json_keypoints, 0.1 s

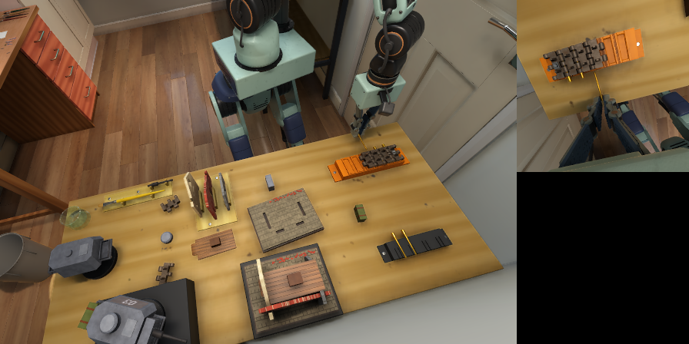R 355 163 51, -2 0 -100, -20 -98 0, 7. Base. Camera 677 -258 619, -49 15 -86, 42 90 -8
{"arm": {"points": [356.7, 163.1, 171.2, 357.3, 176.5, 51.2, 352.1, 150.4, 51.2]}, "base": [0.0, 0.0, 0.000]}

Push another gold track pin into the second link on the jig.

{"arm": {"points": [356.5, 163.0, 167.9, 356.8, 173.4, 48.0, 352.8, 153.8, 47.9]}, "base": [-0.1, -0.1, 0.000]}
